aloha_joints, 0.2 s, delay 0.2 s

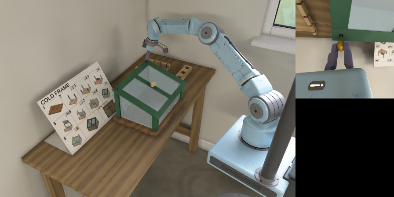R joints 20 60 33 50 -41 74 -51, 779 -71 243, 22 15 -96, -53 85 1, 17. Torso joints 586. Base. Camera -173 988 1018, 53 -59 -60, -75 -66 -1
[0.355, 1.048, 0.570, 0.871, -0.718, 1.291, -0.887, 0.23, 0.586, 0.000, 0.000, 0.000]

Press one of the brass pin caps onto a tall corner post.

[0.356, 1.056, 0.569, 0.887, -0.713, 1.263, -0.874, 0.00, 0.586, 0.000, 0.000, 0.000]
